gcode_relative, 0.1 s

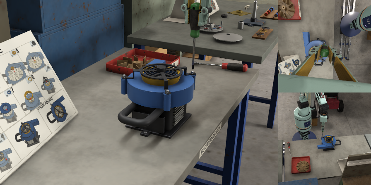R 619 -80 326, 0 0 -100, -78 63 0, 30. Base. Camera 817 1106 603, -3 -92 -40, -100 3 0

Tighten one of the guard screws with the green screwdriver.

G91 G1 X-0.3 Y0.0 Z-0.1 A0.0 B-0.1 C8.8 S0.0
